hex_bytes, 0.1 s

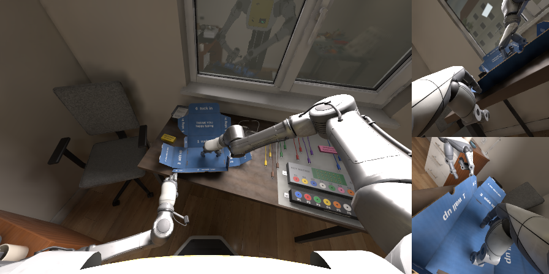R 27 688 460, -1 99 15, -100 -1 3, 42, tips 12 10 133, 16 88 135, 7 48 75, -11 44 66. L -153 697 306, -3 74 67, 3 67 -74, 29, tips 13 -19 134, 16 -82 136, 7 -47 80, -11 -43 71. Base. Head 0 49. Camera 706, 0 75 66, 100 0 0

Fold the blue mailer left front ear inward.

800800800800800800BDC8008008008008008008008008008008008007FA7A0802800800800B7B800800800800800800800800800800800800800800800800800
